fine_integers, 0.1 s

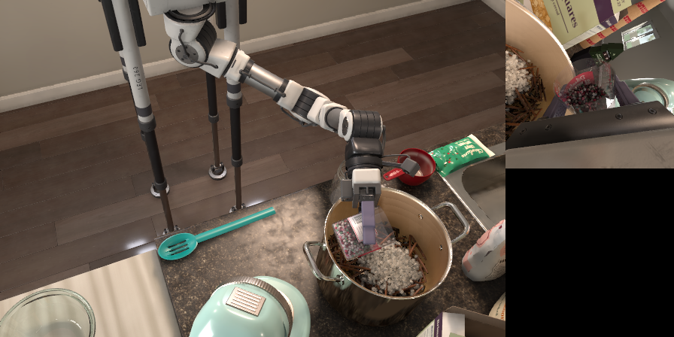R 926 117 241, 86 -37 -34, 23 -31 92, 72. Camera 1193 -233 941, -56 25 -79, 38 93 2
92587,11673,24106,17976,9376,8941,7170

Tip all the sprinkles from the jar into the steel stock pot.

92975,11586,24193,16264,11059,7022,6649
